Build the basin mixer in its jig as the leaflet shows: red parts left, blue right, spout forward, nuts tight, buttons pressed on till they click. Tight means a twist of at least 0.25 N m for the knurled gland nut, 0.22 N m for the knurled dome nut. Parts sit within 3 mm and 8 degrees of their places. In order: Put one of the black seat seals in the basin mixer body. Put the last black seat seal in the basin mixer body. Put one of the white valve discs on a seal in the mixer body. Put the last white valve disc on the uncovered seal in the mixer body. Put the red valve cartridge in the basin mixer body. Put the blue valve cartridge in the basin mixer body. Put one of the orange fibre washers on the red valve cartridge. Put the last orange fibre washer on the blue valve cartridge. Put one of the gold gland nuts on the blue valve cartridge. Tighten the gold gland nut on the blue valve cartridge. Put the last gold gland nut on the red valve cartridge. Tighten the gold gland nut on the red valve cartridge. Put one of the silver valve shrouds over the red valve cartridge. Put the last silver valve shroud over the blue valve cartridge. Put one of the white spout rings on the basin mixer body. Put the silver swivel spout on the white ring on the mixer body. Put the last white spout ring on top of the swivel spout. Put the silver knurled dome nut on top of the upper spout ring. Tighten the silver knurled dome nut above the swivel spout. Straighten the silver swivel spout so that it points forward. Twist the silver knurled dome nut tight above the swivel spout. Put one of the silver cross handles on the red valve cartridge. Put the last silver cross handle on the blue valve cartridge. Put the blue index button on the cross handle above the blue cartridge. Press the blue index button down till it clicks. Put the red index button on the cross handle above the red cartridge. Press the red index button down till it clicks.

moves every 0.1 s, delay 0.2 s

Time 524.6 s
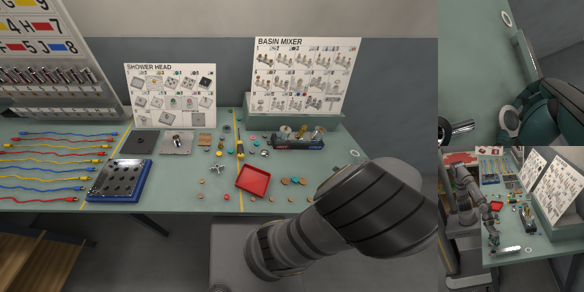C550 R632633304510597479590500544021t513515590i514562591m505537560e547546265 E500550

Rm500500497
Rt500503500i500495499
Rm500500497
hold
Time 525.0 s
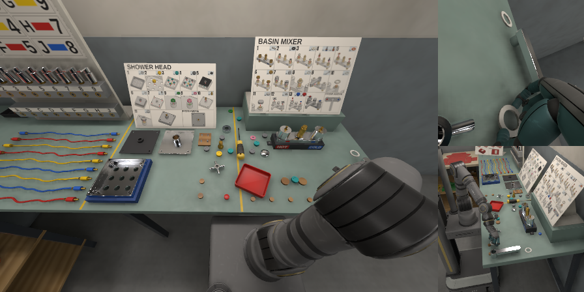C550 R632633304510597479590500544020t513516590i514561591m505537557e547546265 E500550

R500498500
R500495500
R500490501
R500487501
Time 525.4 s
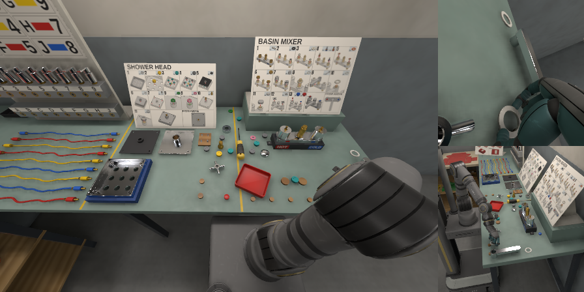C550 R632633303510597479590500544020t513516591i514560591m505537555e547546265 E500550

R500483501
R500480500
R500481501
hold
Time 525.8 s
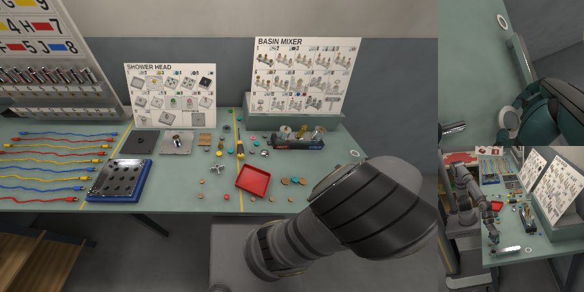C550 R632628304510597479590500544020t513516591i514560591m505537555e544546265 E500550

hold
hold
hold
hold
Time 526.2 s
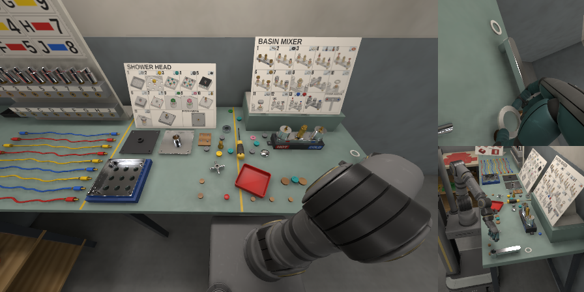C550 R632624304510597479590500544020t513516591i514560591m505537555e543546264 E500550

hold
hold
R501500500
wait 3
R496493507501497500500
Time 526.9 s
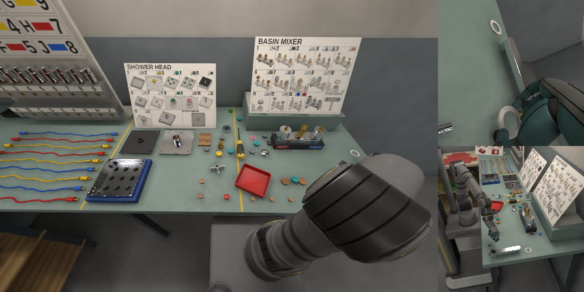C550 R632624304510597479590500544020t513516591i514560591m505537555e543546264 E500550

R491485514501493501500
R484477525503487502500e485500499
R478474534503483503500
R474473540504479504500
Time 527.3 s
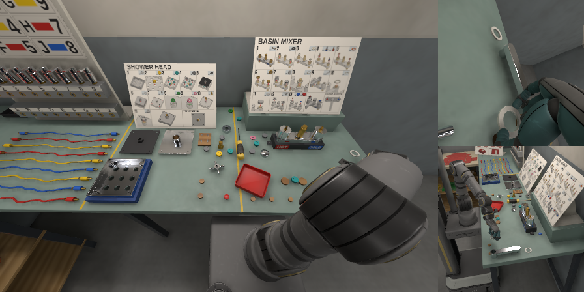C550 R630621307511598481587500550020t513516591i514560591m505537555e540546264 E500550

R472474544504478505500
R471475545504477505500
R471477546503477506500
R471478546503477506500t501504499m500501499
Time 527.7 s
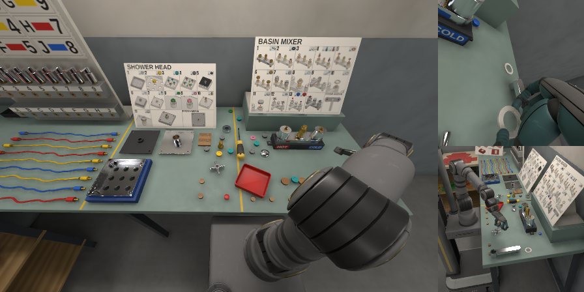C550 R621612321510599487572501569020t513516591i514560591m505537555e537546263 E500550

R471480546503477506500
R472481545503477506500
R472482545502477506500
R472483545502477506500
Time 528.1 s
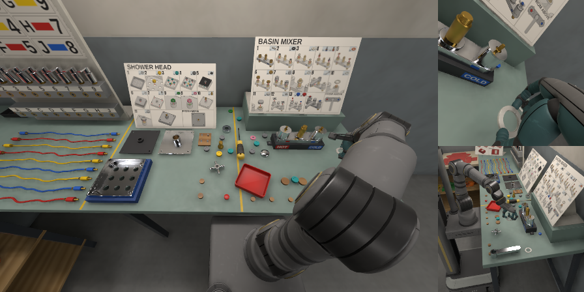C550 R611605336506600492552503586020t514516591i514560591m505538554e540546263 E500550

R471484546501477506500
R471486546501477506500
R472489545501478506500
R475494541501480506500
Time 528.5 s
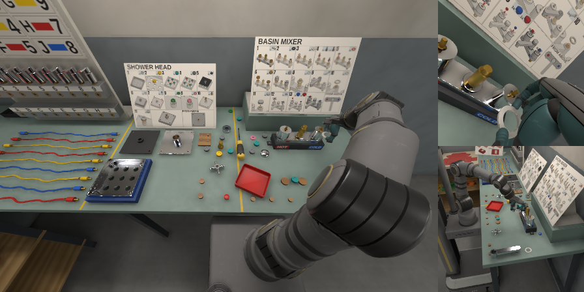C550 R600599353501600495524505597020t514516591i514560591m505538554e547546267 E500550

R478499535500483505500
R484505526500487504500
R489510518500491503500
R494509510
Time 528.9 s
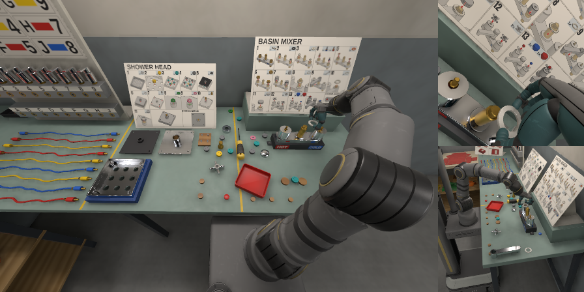C550 R593599364496600494505506600020t514516591i514560591m505538554e554548274 E500550

hold
hold
hold
hold
